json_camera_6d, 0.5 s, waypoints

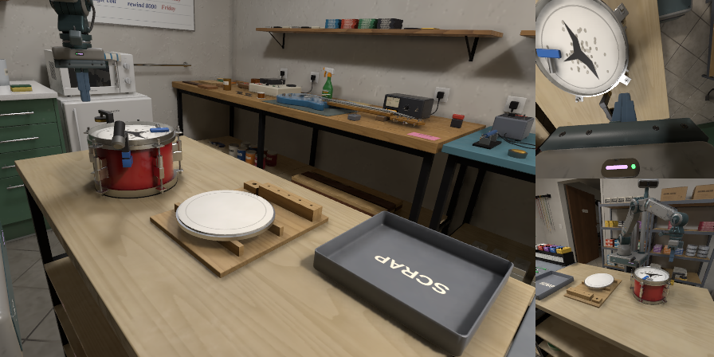R -480 -215 869, -5 92 38, -84 16 -51, 0. Base. Camera 381, 6 -93 -37
{"arm": {"position": [-0.480, -0.215, 0.869], "rotation": [0.537, 0.344, -0.771, -0.842, 0.164, -0.514], "gripper": 0.000}, "base": [0.000, 0.000, 0.000]}

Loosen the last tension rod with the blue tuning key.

{"arm": {"position": [-0.481, -0.224, 0.864], "rotation": [0.475, 0.344, -0.810, -0.878, 0.126, -0.462], "gripper": 0.024}, "base": [0.000, 0.000, 0.000]}
